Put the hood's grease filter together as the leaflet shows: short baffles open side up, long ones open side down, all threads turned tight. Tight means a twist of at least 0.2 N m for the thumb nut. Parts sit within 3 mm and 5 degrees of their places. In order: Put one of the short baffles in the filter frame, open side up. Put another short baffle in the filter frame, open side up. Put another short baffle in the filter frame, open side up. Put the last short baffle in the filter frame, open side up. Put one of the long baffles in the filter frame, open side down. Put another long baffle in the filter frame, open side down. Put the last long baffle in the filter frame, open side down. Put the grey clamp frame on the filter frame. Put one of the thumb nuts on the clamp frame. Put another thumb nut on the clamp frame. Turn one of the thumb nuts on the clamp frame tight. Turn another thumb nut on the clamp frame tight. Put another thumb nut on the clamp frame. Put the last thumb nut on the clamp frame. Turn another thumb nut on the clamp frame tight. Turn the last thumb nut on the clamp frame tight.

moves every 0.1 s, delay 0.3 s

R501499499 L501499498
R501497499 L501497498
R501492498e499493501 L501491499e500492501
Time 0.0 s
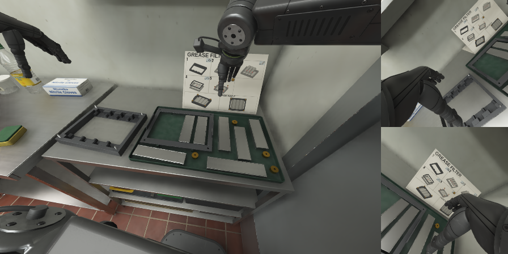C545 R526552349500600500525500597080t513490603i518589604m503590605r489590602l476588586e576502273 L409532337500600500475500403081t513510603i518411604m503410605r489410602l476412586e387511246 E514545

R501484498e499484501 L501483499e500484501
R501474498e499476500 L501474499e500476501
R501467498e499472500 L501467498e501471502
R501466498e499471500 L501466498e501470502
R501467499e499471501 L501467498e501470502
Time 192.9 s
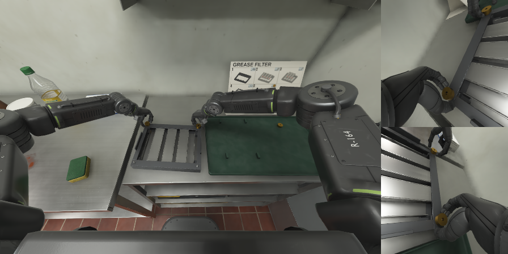C551 R512630360511599493422513561030t513517604i520560606m505560605r492533554l482532549e580553308 L442630364494599489457488411030t512482604i520439605m505439605r492466555l482467549e394557291 E500550

R500502496500460503500t500502500i500497499m500499500 L499500500502460501500t500497500i500499500m500498500
Rt500503499i500494499m500498499r500500499 L500500499i499500500m501500500
R501501497500494500500t501509497i499492498m500496498r500500498l500501498 L501500499t502491498i499503499m500503499r500500498l500500499
R501501498500515499500t502514496i499492498m500493497r500500497l501500498e507494499 L502500499500514500500t502485496i499507498m500507498l500500498
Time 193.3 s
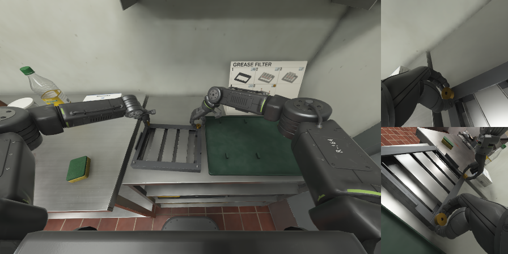C551 R511631360512599501401512493023t513522604i520559606m505556605r492533556l482532550e574565308 L442631364504599489527488404023t512479604i520443605m505443605r492466555l482467550e397558294 E500550

R501501500500540499500 L502501499500539500500r500500497
R502500500501558499500t503514497m500493498r500500498l501500498 L502500499500558500500t503485496i500507499m500506499l501500498
R502500500501567500500r500500498e523466497 L502500499500567500500m500505499r500500498l501500498
R502500500501567501500i499493498r500500498l500500498 L503500499501567500500r500500498
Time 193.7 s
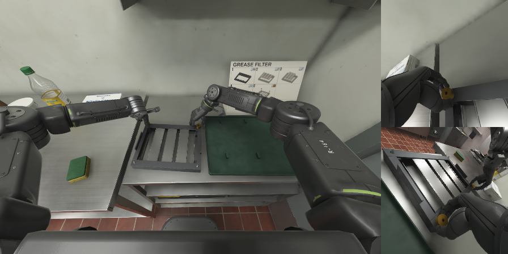C551 R511631360510599502403510479021t512522604i520556605m505556605r492534554l482533548e571567309 L442631364504599490540490409022t511478604i519444605m505444604r492466554l482467549e399559295 E500550

R502500499501565502500e500460502 L503500499501565499500t502487497i499508498m500506498r500500498l500500498
R502500499501563502500r500500498l500500498 L503500499501563499500
R502500498501566502500 L502500499501566499500r500500498l500500498
R502500499502571501500 L503499498501571499500
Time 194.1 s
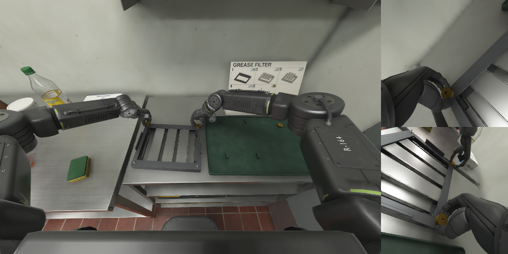C551 R511631360512599496407513534020t512523604i520556605m505555605r492533552l483533547e579558308 L442631364498599488486488402021t512477604i520444605m505444605r492466552l483467547e394558291 E500550

R502499499502576501500t502513496r500501498l500501499 L503500497500576499500
R503499500503578500500e468510509 L503500496500579498500t500487496r500499499l500499499e542519530
R502499500503563500500 L503500496499564497500
R502500500502540499500t501512496m500495498l500501499 L503499497499541497500t500488497i499507498m500505499
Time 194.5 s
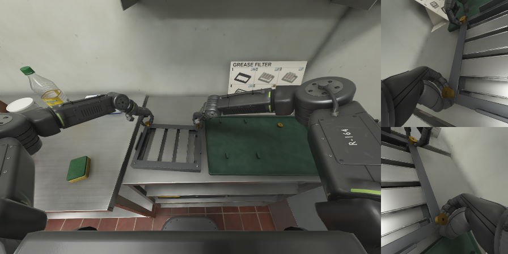C551 R512631360506599489450513586020t513523604i520556605m505555605r492533550l482533545e577550309 L442631365491599492426488433020t512477604i520444605m506445604r492467550l482467545e395562292 E500550

Rt501506499i499497500m500498500 Lt500495499i500503499m500502499
R501499499t500501500i500502500m500501500l500499500 Lt501500500i500499500m500499500r500501500l500501500
R501498499t501501500i500503500m500502500l500499501 L502499497t501501500i500498500
R501498499500500500500t501500500i500503500m500503500 L502498498500500501500t501501500i500498500m500498500
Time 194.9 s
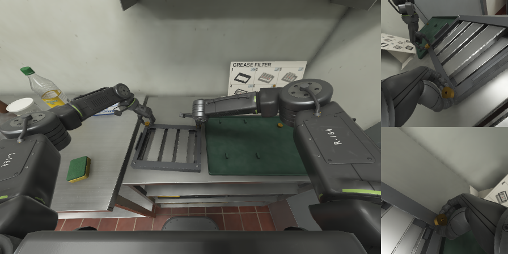C551 R512632360497599490527511596020t512521604i520555605m505554604r492534548l482534544e569553311 L442631365489599501401489507020t512477604i520444605m506445605r492466548l482466544e406567299 E500550

R501497499500483500500t501499500i500503500m500503500 L501497499500483501500t501501500i500497500m500497500
R500497499500459500500t501498500i500505500m500505500 L501496500500459501500t501503500i500496500m500496500
R499497498500438500500t500495500i500505500m500506500r500500503l501500503e529491493 L500496499500438500500t500505499i500495500m500495500r500500502l500500501e464487476
R500496498500427500500m500505500 L500496499501427500500t500505500m500495501r499499504l500500503e464479474
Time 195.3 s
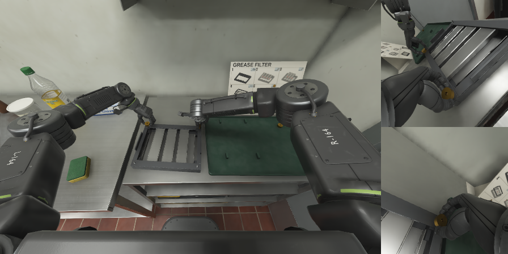C551 R512631360497599490533510594024t512520604i520557605m505555605r492534548l482533544e568553311 L442631364490600501401490513024t512480605i520443605m506444605r492467548l482467544e407567300 E500550

R500496497500425501500t500497500i500502500r500501504 L501496499501426498500t500503500r500500504e474474482
R500497498501428501500m500502500r500500504 L502497499501429498500e484474488
R500497500501432502500t500506500i500497500m500497500r500499504l500499503 L502498499501433497500t500495500i500504500m500504500r500500504l500500504e492487494
R499498501502434502500i500495500m500496500e509537496 L502499499501434498500t500494500m500505500e497500497
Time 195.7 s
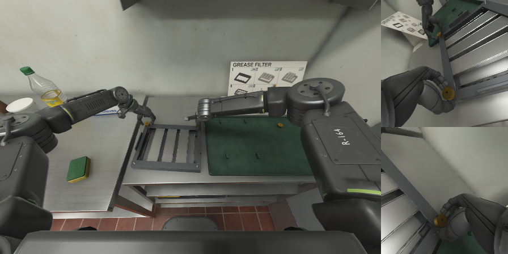C551 R511631360503599488482512598034t513516605i520562605m505562605r492534550l482533546e575551309 L442631364488599496408487462034t513484604i520438605m506438605r492467550l482467545e398563294 E500550

R499499500501434502500 L500500500502434499500i500504500m500505500
R500501498500430502500t500505500i500496500m500496500 L499500501502430500500t500496500i500504500m500505500
R501502497500427502500t500504500i500496500m500496500 L499500501502427500500t500496500i500504500m500501500
R500502496500441503500t500504500i499500500m500496500 L499501500502441500500t500496500i500504500
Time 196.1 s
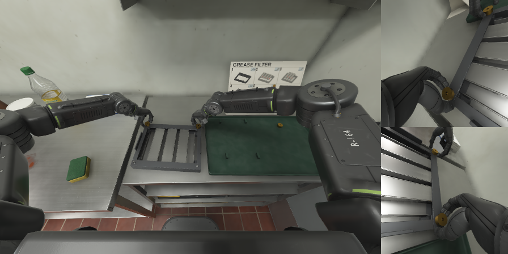C551 R511630360511599493420513559029t513518605i520561605m505561605r492533555l482533549e579553308 L442630364495599489458488410030t513482604i520440605m506440605r492467555l482467549e393558291 E500550

R500502496500462503500t500502500i499498500m501500500 L499501500502462501500t500498500i499500500m500503499
Rt500507498i499496499m500498499r500501499l500501499 L500500499t501493498i499502499m499505498r500500498l501500499
R501501498500495500500t501513496i499494498m500496498r500500497l501500498 L500500499501495501500t502486496i499504498m499508497l501500498
R501501499500518499500t501514495i500494498m500494497 L501500499500517500500t502485496i499506499r500500497e496497497
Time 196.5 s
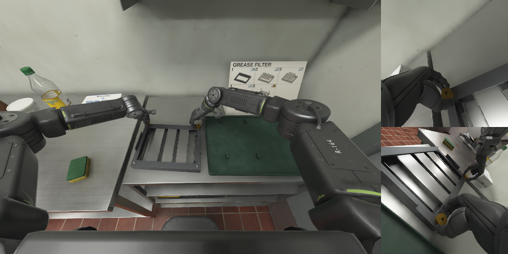C551 R511631360512599501401512491022t513523605i520558605m505557605r492533555l482532550e574566308 L442631364504599489528488405023t512479605i520444605m506442606r492466556l482467550e397561293 E500550

R501501500500542499500t501515496i500494499m500493498r500500498l501500498e523487496 L502500500500542500500t502490498i500505500m500505499l501500498
R501500500501560500500r500500498l500500498 L502500499500560500500t502489497i500505499r500500498l501500498
R501500500501567501500t502514496i499494499r500500498l500500498 L502500499500567500500t501490498r500500498
R501500500501567502500r500500498l500500498 L502500499501567500500t500489497m500505498r500500498l500500498
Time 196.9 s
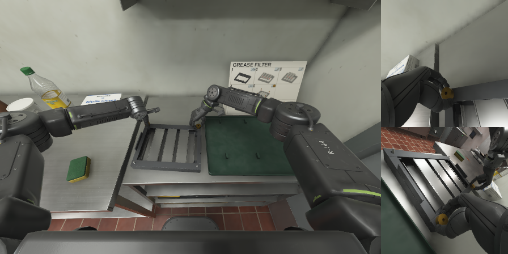C551 R511631360511599502403511480020t513524604i520557605m505557604r492534553l483533548e572567308 L442631364504599491539490409021t512478604i520444605m505445604r492466554l482467548e398562294 E500550

R501500500501564502500e500463503 L502499499501564499500t500489497i499507498m500507498r500500498l500500498
R501500500501563502500i498493498r500500498l500501498e491466504 L502499499501563499500t500488496m500508497r500500498
R502500500501566502500 L502499499501566499500r500500498l500500498
R502500501501571501500e480495507 L502499499501572499500r500499498l500499499
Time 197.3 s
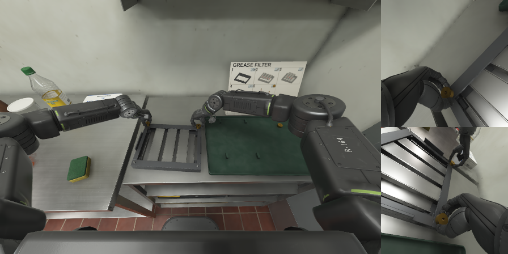C550 R512632360512599496411512544020t513524604i521557605m505557605r492533551l482533546e580559307 L442631365497599489475488404020t513477604i520444605m505444605r492466551l483467546e394560291 E500550

R503500501501577501500r499501499l500501499e472504509 L503499498501577499500t500488497l500499499
R503499501502578500500 L503499497500578498500e543515531
R503499501502561499500 L503499497500561498500
R503500500502538499500 L503499498500538498500t499488497i498507498m501507498r499499499l500499499
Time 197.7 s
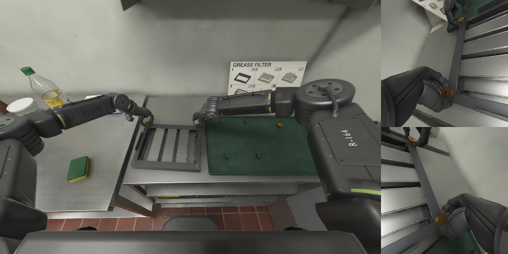C551 R511632360505599489460512591020t513524604i520557605m505557605r492533549l482534544e577551308 L442632365490599493419488442020t513477604i520444605m505445605r492466549l482467544e396563292 E500550

R503500500i499495499r500501499l500501499
L502499498
Lt498491498i499504499m500504499r500499499
Lt499490497
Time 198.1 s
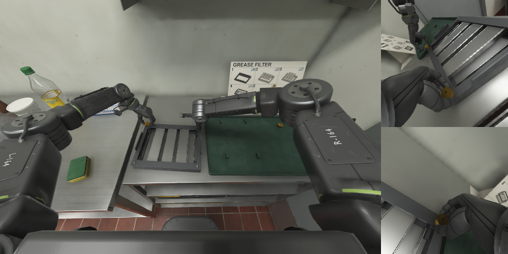C551 R511631360497599490527511596020t513523604i520555605m505555604r491534548l482534543e569553311 L442631364490599501401490507020t513477604i520444605m505445604r492465548l482466544e406567299 E500550

Lt499488497i500505499
Lt499490498i500504500
Rt501513496i499496499m500496499r500501500 Lt500492498i500503499m500503499
Rt500506499i500498500m500498500 Lt500497499i499501499m500501499
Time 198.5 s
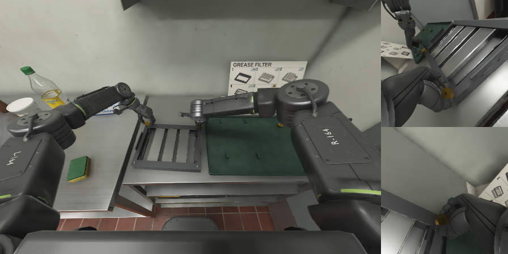C551 R512631360496599491532510594020t513523604i520556605m505555604r492535547l482535543e568553311 L442631364490599501401490513021t512478604i519445605m505445605r492464547l482465543e407567300 E500550

R503499500t500499500i500501500m500501500r500499500 Lt501500500i499499500m500499500
Rt500499500r500499500 L502498498t500501500i499499500m500499500
R502498499500499500500t500499500i500502500m500502500 L502497498500499500500t500502500i500498500m500498500
R501497499500481500500t500499500i500503500m500503500 L501497499500481500500t500502500i500497500m500497500
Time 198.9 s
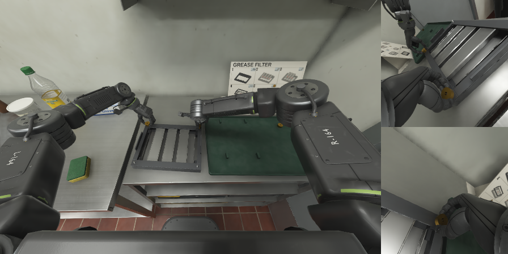C551 R512631360496599491532510594021t513522604i520556605m505556605r492536547l482535543e568553311 L442631364490599501401490513022t512479604i520444605m505445605r492464547l482465543e407567300 E500550

R500496499500458500500t499496500i500505500m500505500e520492495 L501496500500458500500t500504500i500495500m500495500e474491483
R500496499499437500500t499495499i500505500m500506500r500500503l500499501e528490493 L500496500500437501500t500504500i500495500m500494500r500502502l500502502e465484476
R500496498500426500500r500499503l501498505e527490492 L500496500501426500500t501503500r500502505l500502505e467477477
R500497497500425500500t500498500i500502500r500499506l500499503 L500496499501426499500i501498500r500501504l500501503
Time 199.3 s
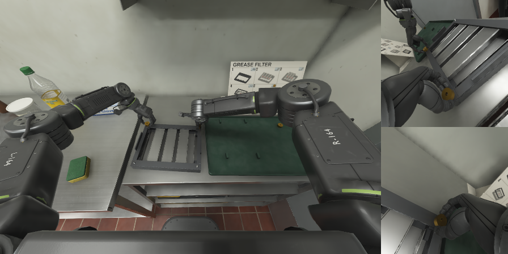C551 R512631360497599490524510596026t514519605i520558605m505558605r492535547l482535543e569553310 L442631364489599500401489504027t512482604i519442605m505442605r492464547l482465543e406567299 E500550

R500497499501429501500l500499505 L501497499502430498500r500500503l500500502
R500498500501433502500t500505500i500496500m500496500r500500505l500499504 L502498499502433497500t500494500i500503500m500504500r500500505l501500504e492488494
R499498501501434502500e508538496 L502499499502434498500i500504500e498501498
R499499500501433502500t500505500 L501499500502433498500
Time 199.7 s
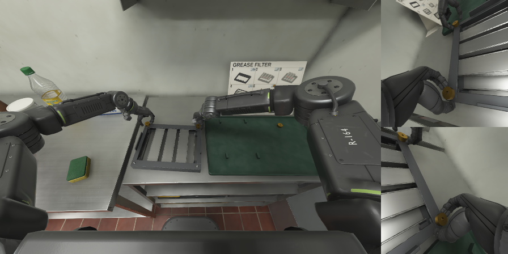C551 R512631359507599489452513587035t513515604i520563605m505563605r492534552l482534546e577550309 L441630365490599492425487435035t512485604i520437605m505437605r492466551l482467546e396561292 E500550

R500500498500430502500t500504500i500496500m500496500 L500499501502430499500t500496500i500504500m500504500r500500501l500500501
R501502497500428502500i500496500m500496500 L499501501502428500500t500496500i500504500m500504500
R500502496500443503500t500503500i500501500m500498500 L499501500502443500500m500504500e520508517
R500502496500464503500t500504500m500501500 L499501500t500499500i500499500m500501500
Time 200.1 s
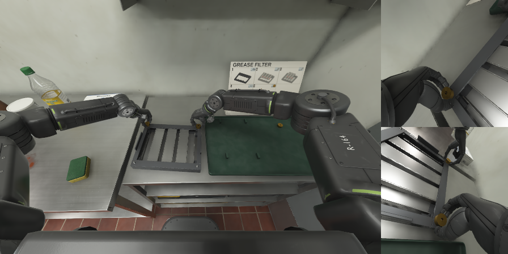C551 R511631360512599496407513535027t513520604i520559605m505559605r492534556l482533550e580558307 L442631364498599488485488402026t512479604i520441605m505441605r492466556l482467550e393558290 E500550

Rt500503499i499497499m500499499r500500499 L500500499501484501500t502493498i500501500m500501499r500500499l500500499
R501500498500497500500t500507498i499494499m500496499r500500498l500501498 L500500499500497501500t503486496i499504499m500503498r500500497l500500498
R501500499501520499500t500505499i499495500r500500497l501500498 L501500499500519501500t502484496i499506499m500505498l501500498
R501500501501544499500t501506499i500497500m500495499e526487495 L502500500499544500500t502486496m500506498l501500498
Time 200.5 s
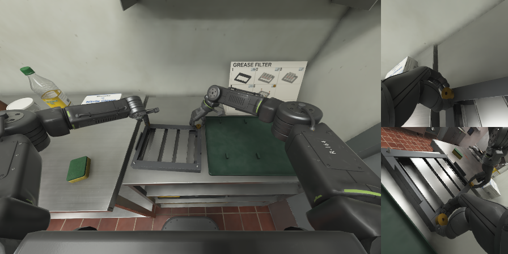C551 R511631359510599502403511479024t513523604i520560605m505559605r492534556l482533550e572567308 L442631364505599491540490409023t511479605i520443605m505443605r492466556l482467550e398561294 E500550

R501500501501561500500t501507498i500497499m500495498r500500498l501500498 L502500500500561500500t502486496i499507498r500500498l501499498e484494486
R501500501501567501500t501509498i499495499m500494498r500500498 L502500500500567500500r500500498
R501500501501567502500t501510497i499494498m500494498r500500498l500500498 L502500500501566500500r500500498l500500498
R502499500501565503500t501511497m500494498r500500498l500500498e500463503 L502500499501564499500r500500498l500500498
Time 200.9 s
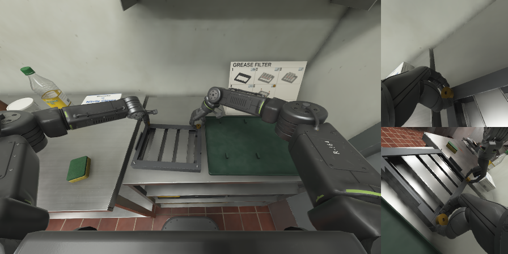C551 R511631360512599500401512501021t513523604i520557605m505558605r492534553l483533548e575566308 L442631364502599489518489402020t512477604i520443605m505444604r492466553l483467548e397561294 E500550

R502499500501564503500r500500498e492469504 L502499499501563499500
R502499500501567502500r500500498l500500498 L502499499501567499500r500500498l500500498
R503499500501572501500t500511497r500500498l500501498e480496507 L503499499501572499500
R503499501502577501500e471503509 L503500498501577499500
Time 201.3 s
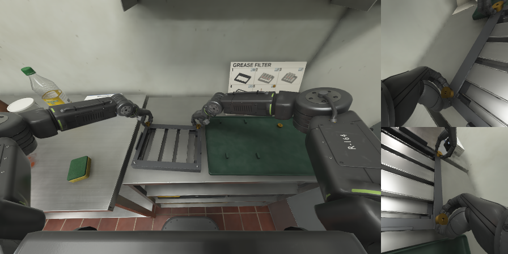C550 R512632360510599493426512566020t514524604i520557605m505557604r492534551l482533545e580556308 L442632364494599490450488414020t512476604i520443605m505444604r492466550l482467545e394559291 E500550

R503499501502577500500 L503499497500577498500t499487496r500499499l500499499e543516531
R503499500502558500500i498493499r500501499l500501499 L503499496500560498500
R503499500502535500500t499509497i499495499m500496499 L503499497t498489497i499506499m500504499
Rt500504499i500499500m500499500 Lt500496499i500502500m500502500
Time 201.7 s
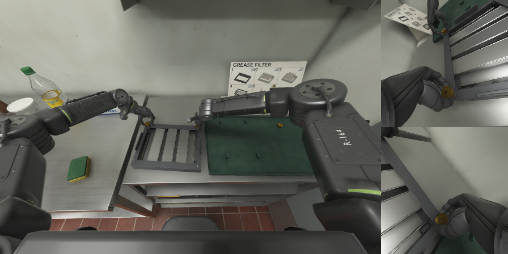C550 R512632360501599488492512599020t514524604i520557605m505556604r492533549l482534543e575552309 L442631365488599497405488471020t514476604i520443605m505444604r492466549l482467544e398564294 E500550

Rt500501500i501502500m500501500r500499501l500499501 Lt501500500i500499500m500499500r500501501l500501500
R502498499t501501500i500503500m500503500 L503498498t501501500i500498500m500499500
R501498499500498500500t500500499i500503500m500504500 L502498498500498500500t501501500i500497500m500498500
R500497499499479500500t500500499i500503500m500504500 L501497499500479500500t501501500i500497500m500497500
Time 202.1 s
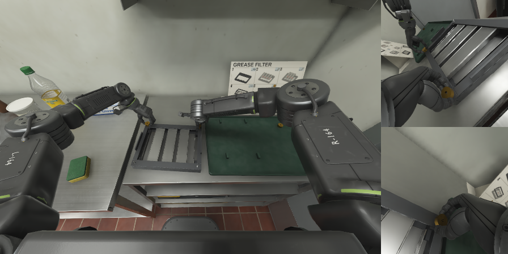C551 R512631360497600490532510594021t514521604i520556605m505555604r492534548l482535543e569553311 L442631364490599502401490512021t513477604i520443605m505444605r492465548l482466543e407566299 E500550

R500497499499455500500t499497499i500505500m500505500e522493495 L501496500500456500500t501504500i500495500m500495500l500500501e473491482
R499496499499435500500t499495500r500500502l500500502 L500496500500436500500t500505500m500495500r500500503e465483476
R500496498500426501500t498495501m500503501r500501504l500499503 L501496499500426500500l501500504
R500497497500426501500m500502501 L501496499501426499500m500498501r500501503
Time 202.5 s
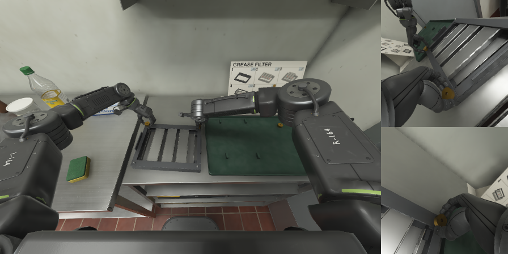C551 R512631360498599490523510597027t514519604i521559605m505559604r492533549l482534544e569553310 L442631364489599501401489503027t513480604i520440605m505442604r492466549l482467544e406566299 E500550

R500497499501429502500t499499501r500500502l501499504 L501497499501430498500t499501500r500500502
R500498500501432502500t500506500i499496500m500496500r499500504l501500504 L502498499502433498500t499494500i500505500m500504501r500499504l500500503e492489493
R499498501501434503500m500495500e507537496 L501499499501434498500t499494500m500505500
R499499500501433502500t500506500m500495500 L500499500502433499500m500505500
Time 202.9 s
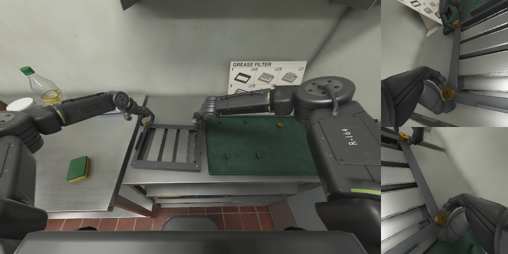C551 R512631359507599489451513586036t513514605i520563605m505563605r492534552l482533547e577550309 L441630365490599492426487434036t513485604i520437605m505437605r492467552l482467547e396560292 E500550

R500500498500429502500t500505500i500496500m500495500 L499499501502429499500t500496500i500504500m500506500l500500501
R500502497500428503500t500504500i500501500m500495500 L499501501502429500500t500496500i500504500m500501500
R500502496500445503500t500502499i501500500m500499499 L499501500502445500500t501500500i500501500m500501499
R500502496500467503500t500505499i500498500m500498499r500500498l500500499 L499501499502467501500t501495499i500501500m500503499r499500499
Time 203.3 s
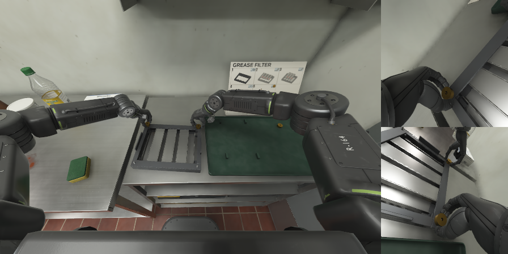C551 R511631360513599496407513533026t513520605i520560605m505559605r491534556l482533550e580558307 L442631364498599488486488402026t512479604i520441605m505441606r492466556l482467550e394558291 E500550

Rt501511497i499495499m500496498l500500498 L500500499t502489497i499503499m500506498r499500497l500500498
R501501497500499500500t501513496i499494499m500494498r500500497 L501500499501499501500t501487496i499505498m500506498
R501501499500522499500t502511497i499496499l501500498 L501500500500522500500l501500498
R500501500500546499500t502512497i500496499r500500498l501500498e526486495 L502500500500546500500t502487497i499506499m500506498r500500498l501500498
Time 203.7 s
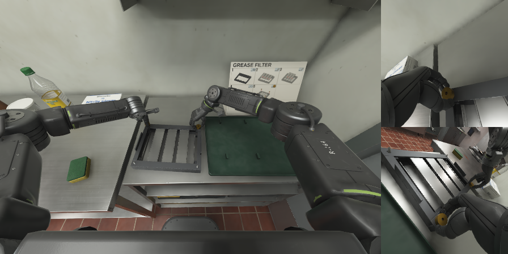C551 R511632359510599502403510479023t513523604i520559605m505557605r491534555l482533550e572567308 L442632364505599490540489409023t512479605i520443605m505444605r492466555l482467550e398561294 E500550

R501500500501562499500r500500498 L502499499500562500500t502485496m500506498r500500498
R501500500501568500500r500500498l500500498 L502499499500567500500r500500498l500500498e488493490
R501500500501567502500r500500498l500500498 L502499499501566500500i500507498m500507498r500500498l500500498
R501500500501564502500e498460502 L503499499501564499500t501487497r500500498
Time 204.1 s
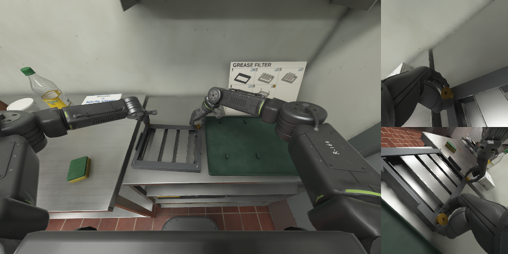C551 R511632360512599499401512503021t513524604i520558605m505557604r491534552l483533547e574566308 L442632364502599489516489402020t512477604i519444605m505445604r491466552l482467547e397560293 E500550

R502500499501563502500r500500498l500501498 L502499499501563499500
R502500499501567502500 L502499499501567499500r500499498l500499498
R502500500502572501500e480499507 L503499498501573499500
R502499500502577501500i499495499r500501498l500501499e471504509 L503499497501578499500
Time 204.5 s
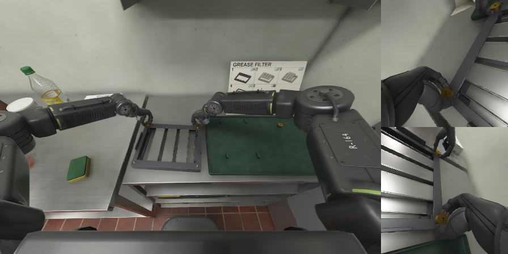C551 R512631360509599492427512568021t514524604i520558605m505556604r492534550l482533545e580555308 L442631364494599490449488415020t512476604i520444605m505444605r491466550l482467545e394558291 E500550

R503499501502576500500 L504499496500577498500
R503499500502557500500 L504499496500557498500t496487496r500499499l500499499e537510526
R502499500 L503499496500534498500e525504518
hold
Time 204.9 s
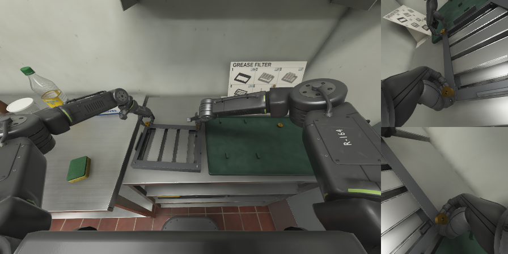C551 R512632360501599488494512599021t513524604i520558605m505556604r492534548l482534544e575552309 L442632365488599497404488473020t516476605i520443605m505445605r492465548l482466544e398564294 E500550

R502500500501505499500t502514496i499498500m500497500r500501499l500501499
hold
Rt503514496
Ri500497499m500497499r500501500
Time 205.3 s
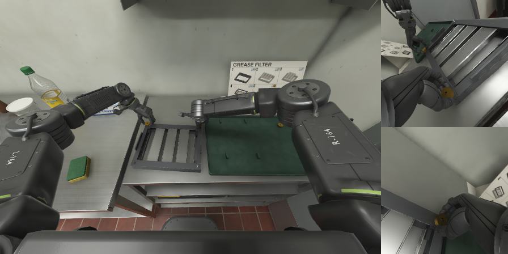C551 R512631360496599490532511594020t512522604i520556604m505555604r492534547l482535543e569553311 L442631364490600501401490512020t514478605i520445605m505446605r492464548l482465543e407566300 E500550

hold
Rt502511497i500498499m500498499 Lt498489497i499503500m500504499
R502499500t501504499i499500500m500499500 L503499497t499496499i500501500m500501500
Rt500499500i499501500m500501500r500499500 L503498497t500501500i500499500m500499500
R502498500t500499500i500502500m500502500 L503498497t500501500
R502497499500496500500t500499500i500503500m500503500 L503497498500497500500t500501500i500497500m500498500
R501496499503477499500t500499500i500503500m500503500 L502497499500477499500t500501500i500497500m500497500
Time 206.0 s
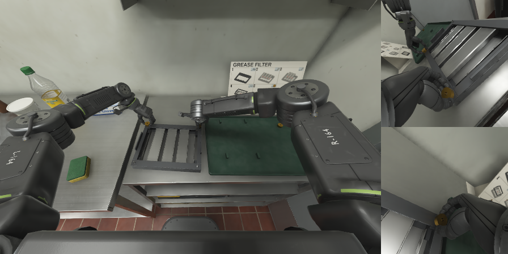C551 R512631360497600491532510594021t512522604i520556604m505555605r492536547l481536543e568553311 L442631364490600501401490513021t513478605i520445605m504445605r492464548l482465543e407566300 E500550

R500496498507454499500t500495500i500506501m500506501r500500501l500499501 L501497500500454498500t500504499i500494500m500493500r500500501l500500501
R500498497511436500500t500494500i500504501m500506501r500498502l501498502e536490490 L499497499501436497500t500505499i500494500m500493500r500501504e461487471
R500500495512431502500t501504500i501499500m500497500r500499508l501497507 L499496499503428496500m501495500r500501503l501502504
R501501496509447502500i501492500r500499508 L500496498504429495500t500502500m501497500r500502503l501503504
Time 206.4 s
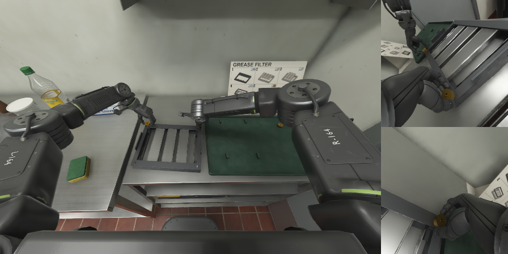C551 R512631360497600491527510596027t512519605i519559605m505558605r492535547l481536543e569553310 L443631364490600501401490508027t513482605i520443605m504443605r492464548l482465543e406566299 E500550

R502502497506468502500i500495500 L501497498505434494500r500502503l501502504
Rt500506500i500496500m500495500 L502498497505439495500t500499500i500499500l500500503
R501501499t500505500i499500500m500496500 L503499497505441495500r500500502
Rt500507498i499495499m500497499r500500499 L502499498505439497500t500499500l500500502
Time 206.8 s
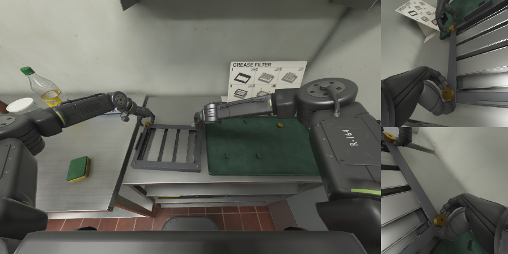C551 R512631360500600501463499593027t512519605i520560605m505558605r492533553l482532548e579550308 L442631364492600496420491441037t513487604i520437605m505437605r492466551l482467546e394561291 E500550

Rt501517495i499490498m500494497r500500498l500501498 L502498500507434498500r500500501
Rt502524490i499486496m499490495r500500497l501500498 L501499502508430500500t500499500i500501500m500501500r500499502
L500499502507443500500t500493500i500507500m500507500e522515519
Rt503524491i498485496m499489496r500500498l501500498 L500500501505464501500t500489500i500511500m500511500
